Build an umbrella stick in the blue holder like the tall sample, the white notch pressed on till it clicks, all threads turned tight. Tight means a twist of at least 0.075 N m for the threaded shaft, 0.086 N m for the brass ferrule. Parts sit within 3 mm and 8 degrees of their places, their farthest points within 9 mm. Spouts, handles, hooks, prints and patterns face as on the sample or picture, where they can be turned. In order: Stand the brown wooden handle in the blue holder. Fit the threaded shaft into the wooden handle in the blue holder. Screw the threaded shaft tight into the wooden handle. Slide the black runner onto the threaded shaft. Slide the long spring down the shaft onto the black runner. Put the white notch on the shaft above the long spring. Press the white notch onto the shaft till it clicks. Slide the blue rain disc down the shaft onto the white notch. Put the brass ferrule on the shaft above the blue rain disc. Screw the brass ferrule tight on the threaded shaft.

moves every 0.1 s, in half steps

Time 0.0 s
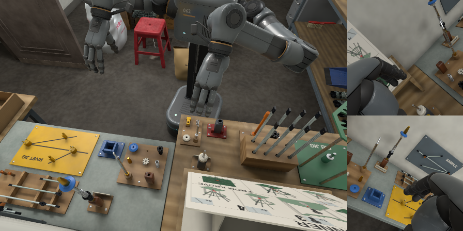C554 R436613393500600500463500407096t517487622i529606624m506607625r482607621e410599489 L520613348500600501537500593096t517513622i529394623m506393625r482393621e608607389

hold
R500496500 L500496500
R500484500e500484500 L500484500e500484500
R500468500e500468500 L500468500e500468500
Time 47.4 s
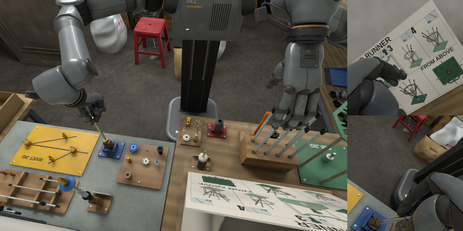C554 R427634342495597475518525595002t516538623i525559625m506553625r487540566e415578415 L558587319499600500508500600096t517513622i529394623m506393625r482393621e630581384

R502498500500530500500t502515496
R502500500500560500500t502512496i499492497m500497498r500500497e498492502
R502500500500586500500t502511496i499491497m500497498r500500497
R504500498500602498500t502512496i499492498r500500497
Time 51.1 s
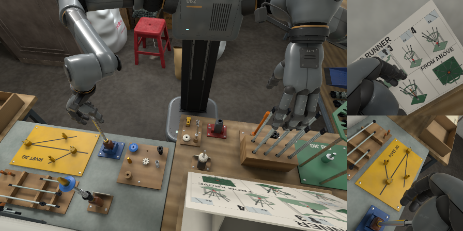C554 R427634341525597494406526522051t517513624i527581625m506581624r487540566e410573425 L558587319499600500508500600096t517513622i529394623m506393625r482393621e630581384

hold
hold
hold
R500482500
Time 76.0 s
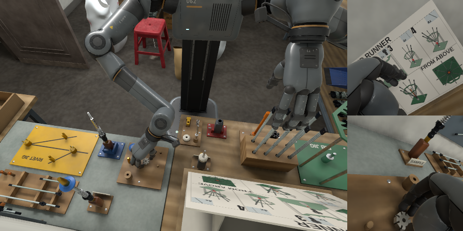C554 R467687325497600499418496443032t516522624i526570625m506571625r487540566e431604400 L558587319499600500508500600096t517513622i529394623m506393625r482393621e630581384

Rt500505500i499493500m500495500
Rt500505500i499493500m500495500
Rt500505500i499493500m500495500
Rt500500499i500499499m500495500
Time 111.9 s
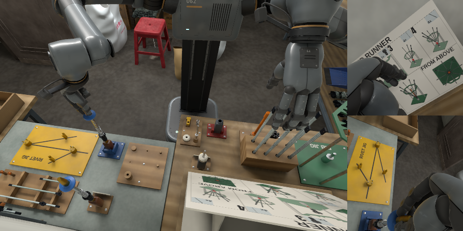C554 R427621341518597482428526564008t517535624i525559625m506560624r487542557e413565421 L558587319500600500508500600096t517513622i529394623m506393625r482393621e630581384

R504500502502548498500
hold
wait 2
Rt501507498i500496499m500496499
Rt500499500i500499500m500499500
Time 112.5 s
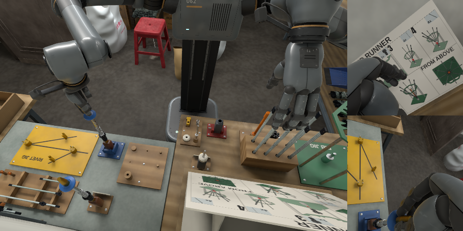C554 R427621341516597481437525573008t517535624i525559625m506560625r487542557e414565419 L558587319499600500508500600096t517513622i529394623m506393625r482393621e630581384

Ri500501500m500501500
R500500500500494500500t500499500i500502500m500502500
R498500500500466500500t500499500i500503500m500503500
R496500498498434500500t500498500i500503500m500504500
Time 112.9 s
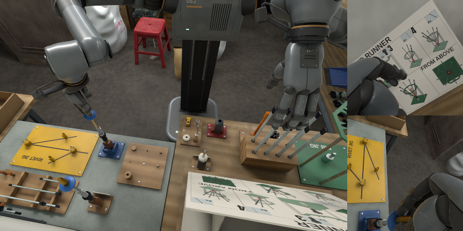C554 R427621341519597483429525566012t517532624i525561625m506561625r487542557e414565420 L558587319499600500508500600096t517513622i529394623m506393625r482393621e630581384

R498498498498408500500t500494500i501506500m500506500r500499504
R498498496498392502500t500495500i500504500m500504500r500499505
R498498496498386502500m500502500r500500506e485488548
R500498496500386502500t500499500r500499506
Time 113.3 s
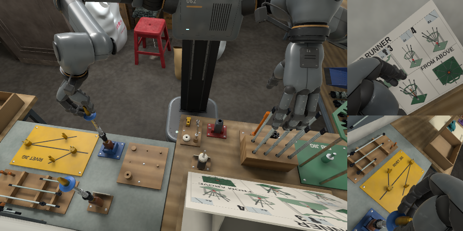C554 R427621341526597500403526498022t516527624i525566625m506566625r487541561e410564429 L558587319499600500508500600096t517513622i529394623m506393625r482393621e630581384

R502498496500384502500r500499505
R504498496498384500500
R502498496498386500500
R502500498500386500500
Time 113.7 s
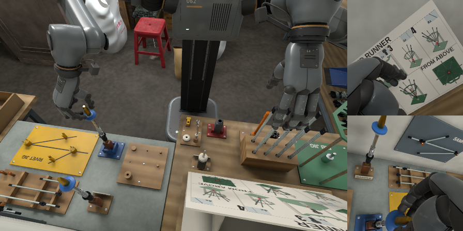C554 R427620341515597521440526424023t516527624i525566625m506566625r487540566e408562438 L558587319499600500508500600096t517513622i529394623m506393625r482393621e630581384

R504498498500386500500
R504498498498386500500
R504500498498384500500e502496494
R504500500498384500500
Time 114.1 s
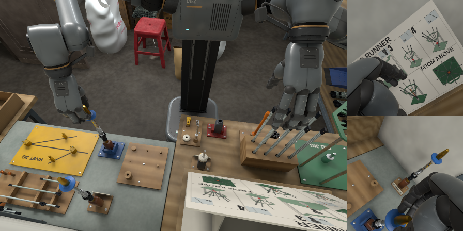C554 R427621341494596526520527406023t516527624i525566625m506566625r487540566e408562439 L558587319499600500508500600096t517513622i529394623m506393625r482393621e630581384

R504498500498386502500
R504500504500386502500
R504500504500384502500
R502500504500384502500e513514448
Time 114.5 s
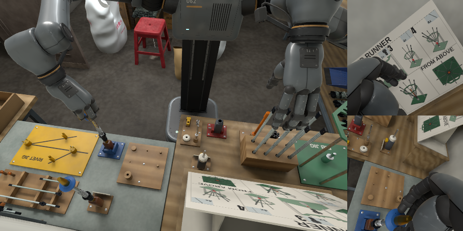C554 R427620341477597512586526455023t516527624i525566625m506566625r487540566e410565431 L558587319500600500508500600096t517513622i529394623m506393625r482393621e630581384

R502502504500386502500
R500500504500384502500
R498500506500384502500
R498500506500384504500e517510458
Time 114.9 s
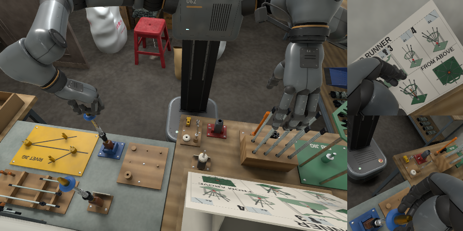C554 R427620341477597489589526537023t516527624i525566625m506566625r487540566e413568420 L558587319500600500508500600096t517513622i529394623m506393625r482393621e630581384

R496500504500386504500
R496500504500386504500e512502476
R494502504500384504500
R494500502500386504500
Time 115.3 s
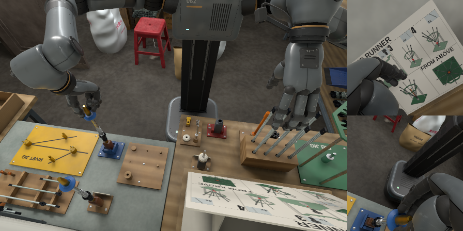C554 R427620341493596475528526592023t516527624i525566625m506566625r487540566e415569415 L558587319500600500508500600096t517513622i529394623m506393625r482393621e630581384

R496500502500400502500
R496500500500418502500e498496504
R498500500500452502500
hold
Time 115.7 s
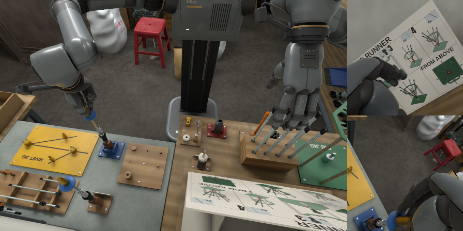C554 R427620341508597475471526592023t516527624i525566625m506566625r487540566e415569416 L558587319499600500508500600096t517513622i529394623m506393625r482393621e630581384

hold
hold
Rt500507500i499493500m500495500
R502500502
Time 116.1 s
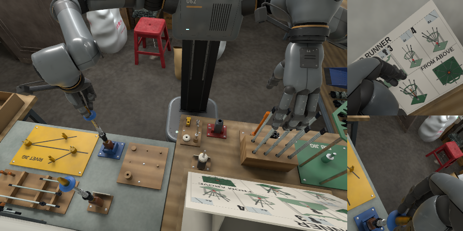C554 R427620341508597475470526592017t516530624i525563625m506564625r487540566e415569416 L558587319499600500508500600096t517513622i529394623m506393625r482393621e630581384

Ri499493500m500495500
R500500500t500506500i499492500m500495500
R500500500500502500500t501501499i500498499m500495500
Rm500495500
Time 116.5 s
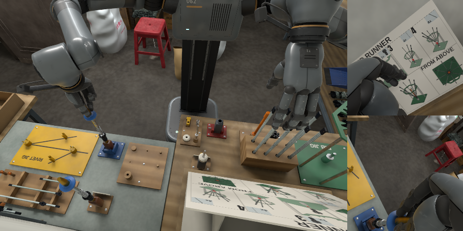C554 R427620342508597475471526592010t516532624i525559626m506558625r487540566e415569416 L558587319499600500508500600096t517513622i529394623m506393625r482393621e630581384

Rt501501499m500494500
R500500500500506500500t501506499i500495499m500499499
R502500500500534500500t501511497i499492498m500498498r500500499
R502500500500566500500t501514496i499491498m500498497r500500497
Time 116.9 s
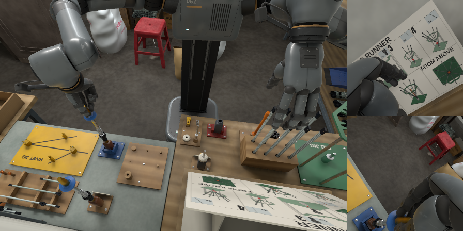C554 R427621341503597474488526596009t516532624i525558625m506557625r487540566e415569416 L558587319499600500508500600096t517513622i529394623m506393625r482393621e630581384

R504500500500590498500t501512497m500496498
R504500498500606498500t502512497r500500497e500496502
R504500498500614498500t502513496i499491497m500494497r500500497
R502500498500616498500t503515495
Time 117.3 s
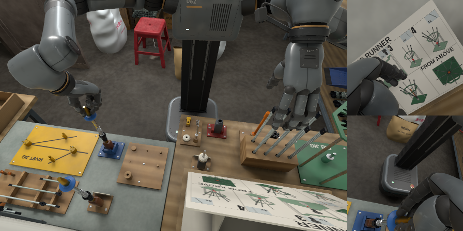C554 R428621341483596480561526574008t515533624i524558625m506557624r487540562e415569416 L558587319499600500508500600096t517513622i529394623m506393625r482393621e630581384

R502500496500614498500t503516495i499491497m500494497r500500497
R502498496500614498500r500500497e486484534
R500498496500614498500t503515496
R498498496500616500500r500501498
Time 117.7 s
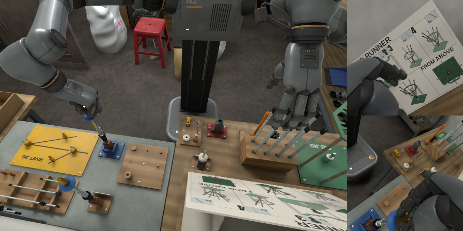C554 R428621341474596500596526501008t515533624i524558625m506557624r487540559e412567423 L558587319499600500508500600096t517513622i529394623m506393625r482393621e630581384

R498498496500616500500
R498498498498614498500
R496498498498614498500r500501499
R496500498500614500500
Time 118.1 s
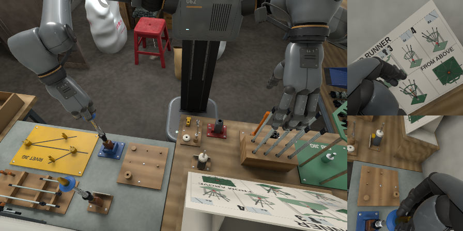C554 R427621341483596520562526426008t516533624i524558625m506557624r487542557e409564434 L558587319499600500508500600096t517513622i529394623m506393625r482393621e630581384

R496500500500614500500
R496500500500614500500
R496500502500614498500e500488516
R498500502500616498500
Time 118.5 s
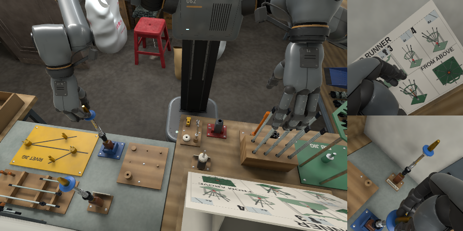C554 R427621341505596526483526405008t516533624i524558625m506557624r487542557e408562440 L558587319499600500508500600096t517513622i529394623m506393625r482393621e630581384

R498500502500616500500
R498500502500616500500
R498500502500616498500
R498500504502616498500
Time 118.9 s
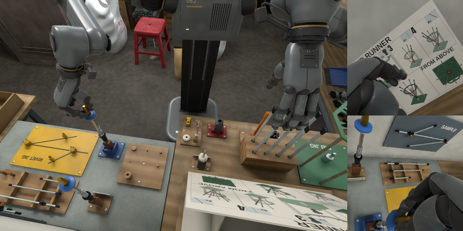C554 R427621341523597512416526453008t516533624i524558625m506557624r487542557e409563436 L558587319500600500508500600096t517513622i529394623m506393625r482393621e630581384

R500500506502614498500e511508452
R502500506502614498500
R502500504502616498500
R504500504502614498500e519504448
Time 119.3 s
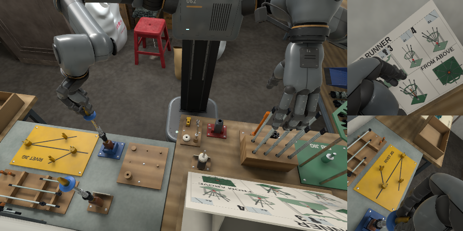C554 R427621341524597490410526534008t516533624i524558625m506557624r487542557e411565426 L558587319500600500508500600096t517513622i529394623m506393625r482393621e630581384

R504500504502602498500
R504500504502582498500
R502500502502548498500
R502500502
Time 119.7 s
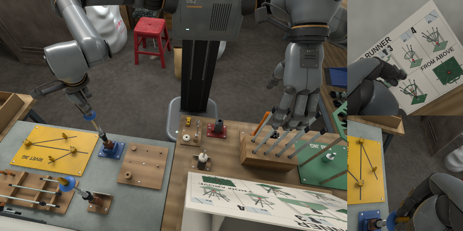C554 R427621341516597480437525573008t516533624i524558625m506557624r487542557e414565419 L558587319500600500508500600096t517513622i529394623m506393625r482393621e630581384

Rt503513496m500495498r500501499
Rt503511497i499492498m500496499
Rt502509498i499494498m500497499
Rt500503499i500498499m500499499r500499500
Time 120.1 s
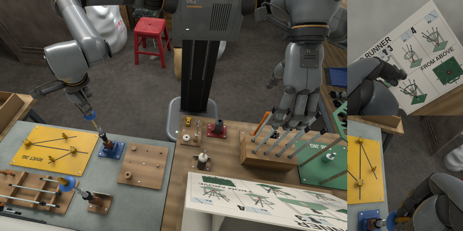C554 R427621342516597481437526573009t516532624i525559626m506557624r486543556e414565419 L558587319499600500508500600096t517513622i529394623m506393625r482393621e630581384

Rt499500500i500500499m500501500r500499501
Rt500499500i500501500m500502500
R500500500500494500500t500498500i500502500m500503500
R498500498500466500500t500498500i500502500m500503500
R498500498500434500500t500495500i501507500m500506500r500500501
